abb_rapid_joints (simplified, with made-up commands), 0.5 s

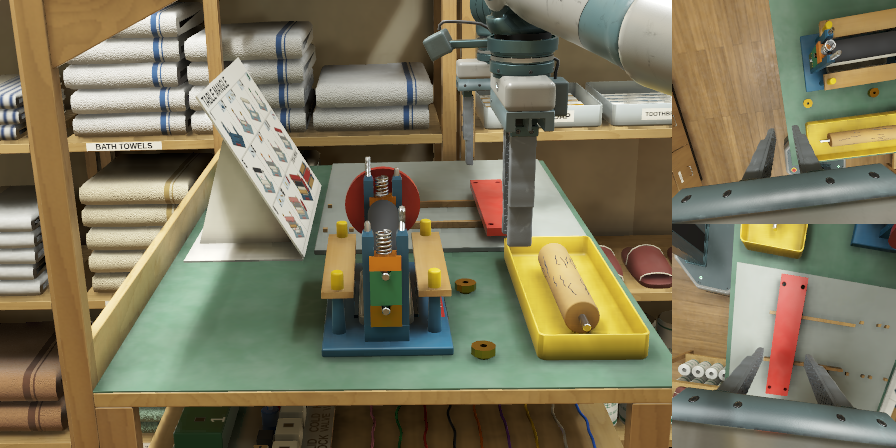R joints 90 65 -89 112 90 -91 -47, 537 -395 112, 0 0 -100, 100 6 0, 74. L joints 95 46 -83 113 97 -98 70, 553 234 189, 1 0 -100, 6 -100 0, 31. Torso joints 653. Base. Camera 639 1187 504, 11 -95 -31, -99 -10 -4
T_ROB_R: MoveAbsJ [90.0,65.5,-89.2,112.0,90.1,-90.6,-47.0], v10, fine, tool0;
T_ROB_R: g_MoveTo 74.4;
T_ROB_L: MoveAbsJ [94.9,46.5,-83.5,112.8,96.5,-97.8,70.2], v10, fine, tool0;
T_ROB_L: g_MoveTo 30.6;
Set_torso [652.8];
Set_base [0.0,0.0,0.0];

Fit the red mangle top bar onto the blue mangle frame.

T_ROB_R: MoveAbsJ [84.4,65.1,-92.9,111.3,84.8,-83.3,-46.5], v150, fine, tool0;
T_ROB_L: MoveAbsJ [95.0,46.5,-83.4,112.8,96.6,-97.8,70.2], v10, fine, tool0;
T_ROB_L: g_MoveTo 30.0;
Set_torso [651.1];
Set_base [0.0,0.1,0.0];
